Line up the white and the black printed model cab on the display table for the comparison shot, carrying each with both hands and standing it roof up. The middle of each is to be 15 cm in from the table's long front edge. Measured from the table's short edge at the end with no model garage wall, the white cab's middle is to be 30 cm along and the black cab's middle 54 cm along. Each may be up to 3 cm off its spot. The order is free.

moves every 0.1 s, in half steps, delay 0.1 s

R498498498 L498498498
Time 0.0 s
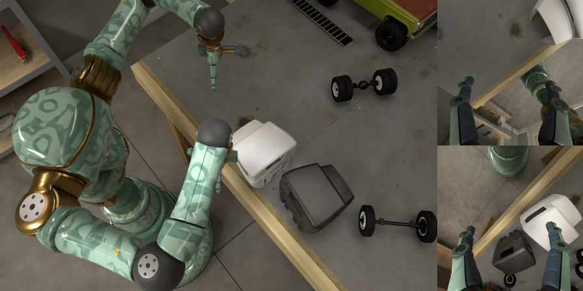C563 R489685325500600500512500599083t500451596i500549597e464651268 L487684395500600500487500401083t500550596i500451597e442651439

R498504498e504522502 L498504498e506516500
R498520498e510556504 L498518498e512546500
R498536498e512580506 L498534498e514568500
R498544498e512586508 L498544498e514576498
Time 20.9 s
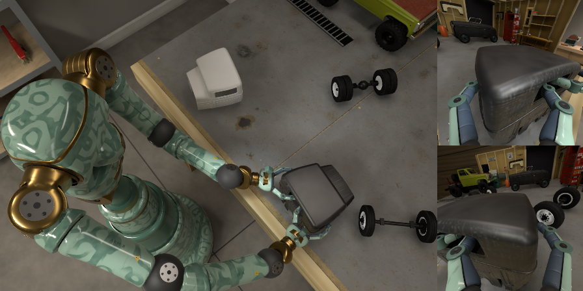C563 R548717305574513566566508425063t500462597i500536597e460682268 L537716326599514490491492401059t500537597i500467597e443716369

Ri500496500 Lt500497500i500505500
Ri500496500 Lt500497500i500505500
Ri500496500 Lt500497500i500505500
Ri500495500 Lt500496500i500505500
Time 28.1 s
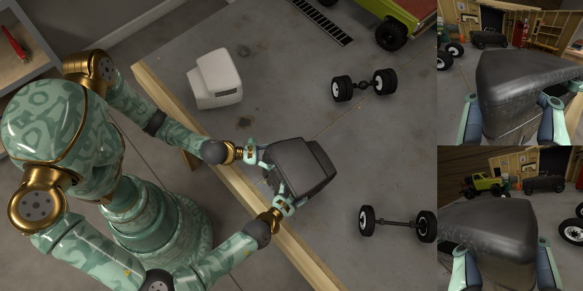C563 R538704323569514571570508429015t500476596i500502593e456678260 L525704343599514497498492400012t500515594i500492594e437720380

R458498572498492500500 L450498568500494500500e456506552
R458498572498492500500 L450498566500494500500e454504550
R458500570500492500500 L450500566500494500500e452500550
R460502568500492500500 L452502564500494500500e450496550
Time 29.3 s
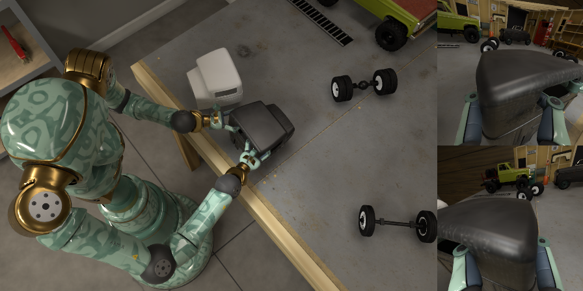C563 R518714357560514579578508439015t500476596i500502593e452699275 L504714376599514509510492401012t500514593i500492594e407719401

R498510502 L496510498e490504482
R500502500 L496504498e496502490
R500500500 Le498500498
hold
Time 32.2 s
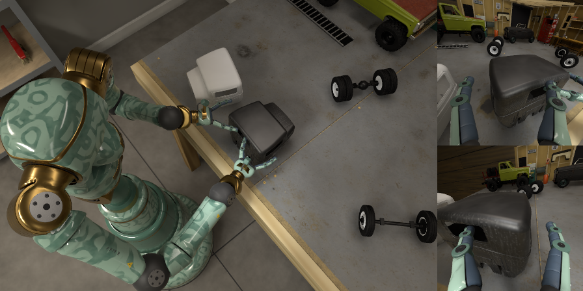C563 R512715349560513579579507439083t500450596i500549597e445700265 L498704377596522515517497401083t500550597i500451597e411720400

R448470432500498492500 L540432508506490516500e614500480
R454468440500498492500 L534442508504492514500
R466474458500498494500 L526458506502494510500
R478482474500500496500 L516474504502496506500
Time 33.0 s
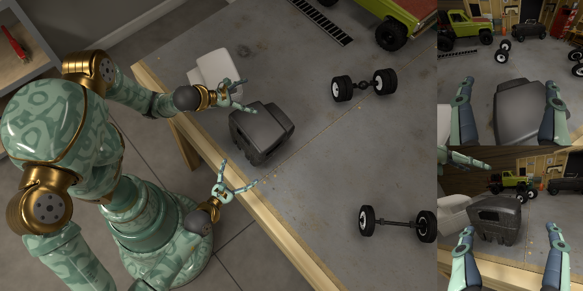C563 R500707333560510580580502440083t500450596i500549597e434696250 L509688379591534524524504403083t500550597i500451597e434718395

hold
hold
R498498502
R498498504 L498500504
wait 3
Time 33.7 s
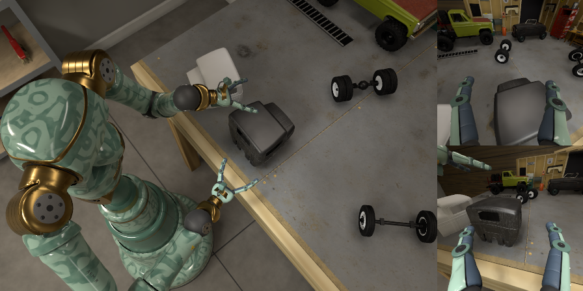C563 R500707333560510580580502440083t500450596i500549597e434696251 L509688379591534524524504403083t500550597i500451597e434719395

hold
hold
hold
hold
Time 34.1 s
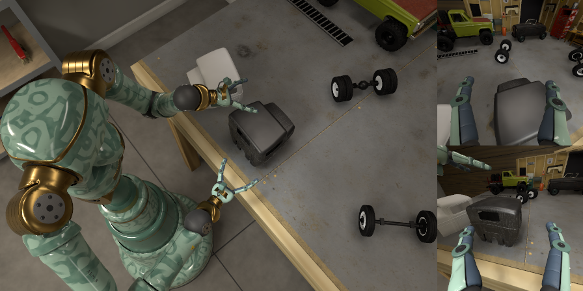C563 R500707333560510580580502440083t500450596i500549597e434696251 L509688379591534524524504403083t500550597i500451597e434718395

hold
hold
hold
hold
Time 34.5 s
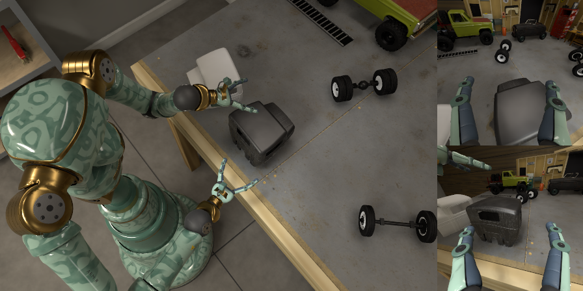C563 R500707333560510580580502440083t500450596i500549597e434696251 L509688379591534524524504403083t500550597i500451597e434718395

done
